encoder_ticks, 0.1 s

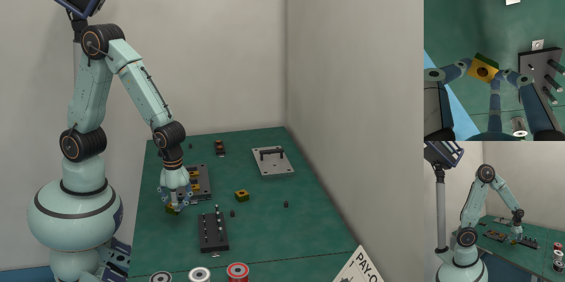R joints 35 8 128 10 35 -4, 275 -206 66, 0 0 -100, 78 -63 0, 27, tips 0 -50 146, 6 5 145, -5 5 146. Torso joints 188. Base. Camera 369 -1341 817, 2 91 -42, 100 -6 -7
2448,2141,3506,2166,2450,2001,27,0,-50,146,6,5,145,-5,5,146,188,0,0,2048

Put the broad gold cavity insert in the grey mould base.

2361,2102,3532,2148,2457,2040,13,0,-33,144,-9,-5,134,11,-6,135,188,0,0,2048
